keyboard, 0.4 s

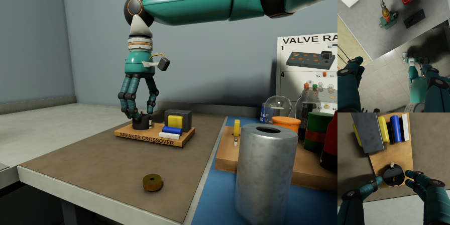R -71 87 432, -1 100 0, -51 -1 -86, 49, tips 0 -34 146, 12 32 147, -12 33 147. L -439 -145 -90, 0 100 0, 82 0 57, 126, tips 0 75 145, 12 -74 147, -12 -74 147. Base. Head -34 12. Camera 149, 0 21 98, 100 0 0

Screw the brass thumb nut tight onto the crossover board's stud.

R> d14 r26 s56 q11 z5 thumb 0 -1 0 index 0 1 0
